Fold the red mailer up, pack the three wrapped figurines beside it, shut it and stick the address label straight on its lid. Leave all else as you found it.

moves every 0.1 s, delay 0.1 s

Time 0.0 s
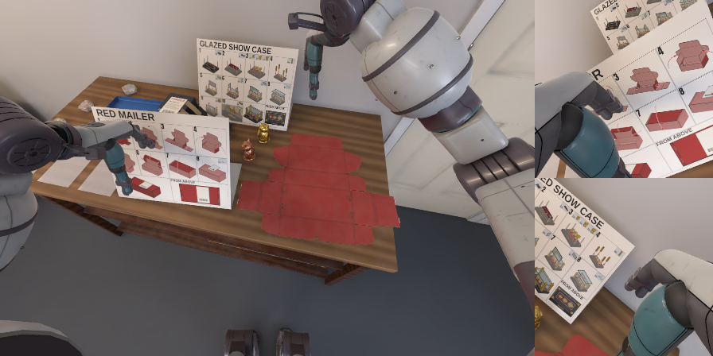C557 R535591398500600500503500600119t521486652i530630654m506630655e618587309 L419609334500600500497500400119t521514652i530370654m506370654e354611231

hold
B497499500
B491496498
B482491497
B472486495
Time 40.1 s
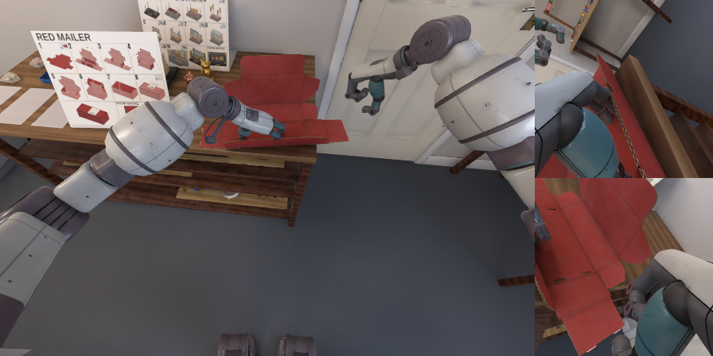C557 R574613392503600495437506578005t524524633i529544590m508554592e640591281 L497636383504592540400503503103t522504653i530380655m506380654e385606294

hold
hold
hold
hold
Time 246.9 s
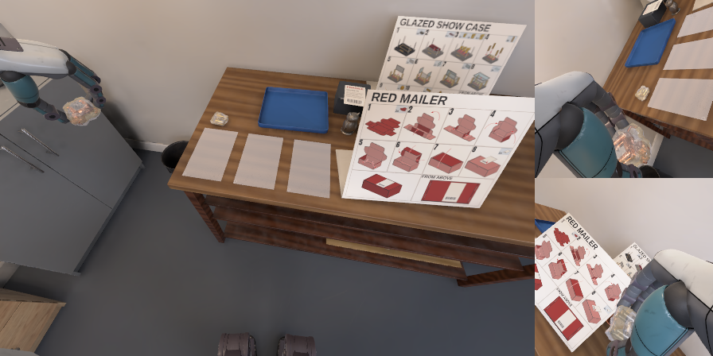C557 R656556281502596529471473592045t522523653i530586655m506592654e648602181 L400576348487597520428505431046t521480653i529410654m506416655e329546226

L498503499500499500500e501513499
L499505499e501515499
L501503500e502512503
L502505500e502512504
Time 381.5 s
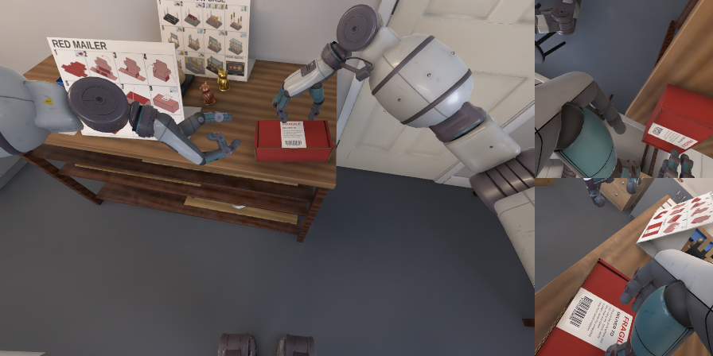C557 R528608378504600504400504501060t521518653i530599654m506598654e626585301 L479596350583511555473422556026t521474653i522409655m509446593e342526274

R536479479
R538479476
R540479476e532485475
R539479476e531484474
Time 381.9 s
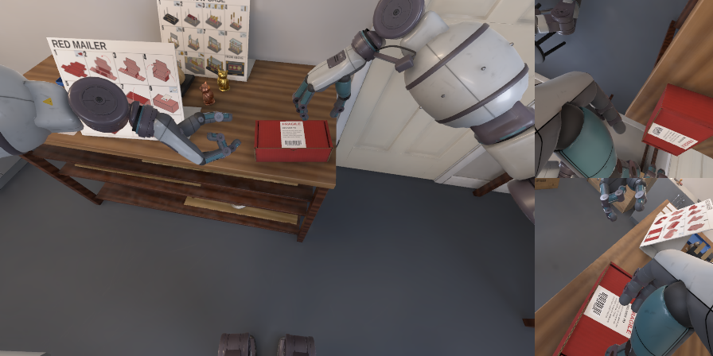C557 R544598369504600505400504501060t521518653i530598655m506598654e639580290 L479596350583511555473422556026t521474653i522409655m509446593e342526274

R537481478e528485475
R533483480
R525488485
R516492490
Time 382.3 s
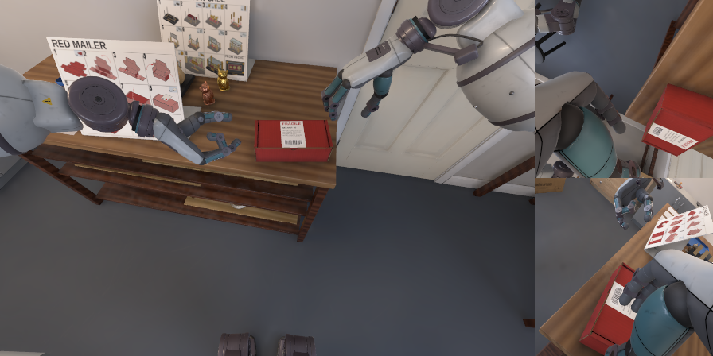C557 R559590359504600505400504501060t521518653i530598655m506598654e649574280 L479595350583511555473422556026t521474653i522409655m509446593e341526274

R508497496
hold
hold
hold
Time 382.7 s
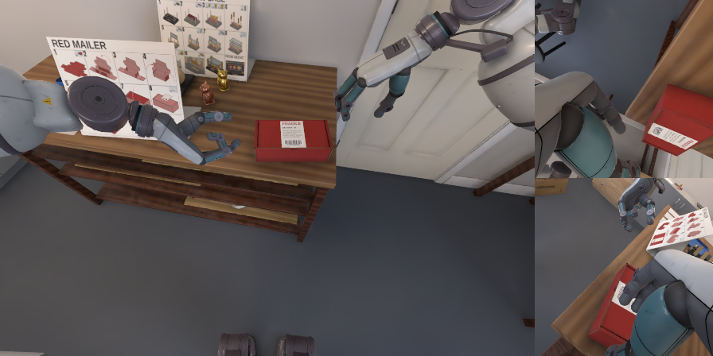C557 R562589357504600504400504501060t521518653i530598655m506598654e651573278 L479595350583511555473422556026t521474653i522409655m509446593e342526274

hold
hold
R500500500
L500500499
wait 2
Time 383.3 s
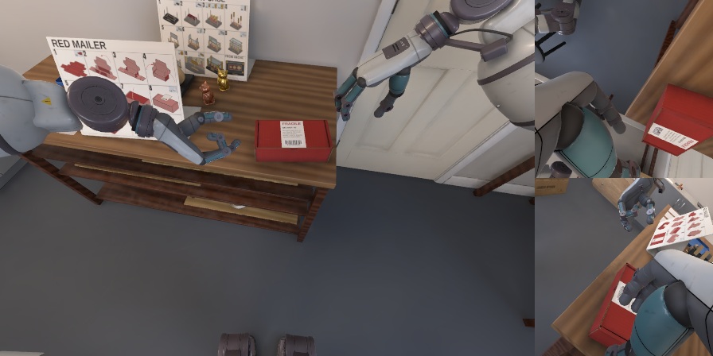C557 R562588357504600504400504501060t521518653i530598655m506598654e650573278 L479595349583511555473422556026t521474653i522409655m509446593e342526274

hold
hold
hold
hold
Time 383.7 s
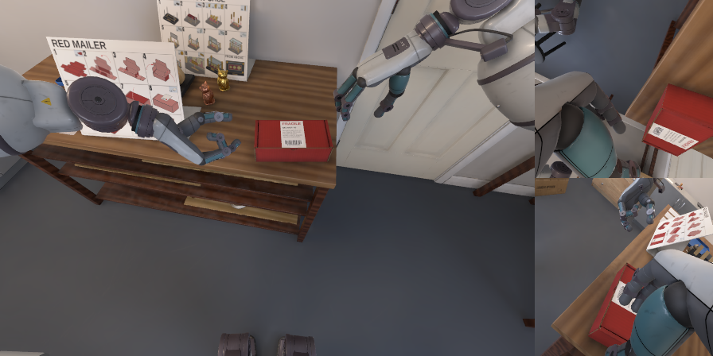C557 R562588357504600504400504501060t521518653i530598655m506598654e650573278 L479595349583511555473422556026t521474653i522409655m509446593e341526274

hold
hold
hold
hold
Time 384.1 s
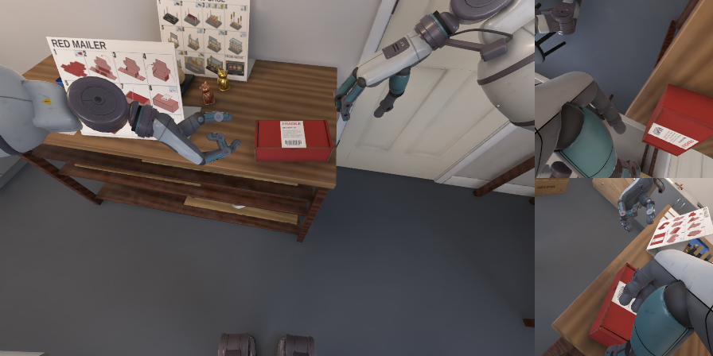C557 R562588357504600504400504501060t521518653i530598655m506598654e650573278 L479595349583511555473422556026t521474653i522409655m509446593e341526274

done
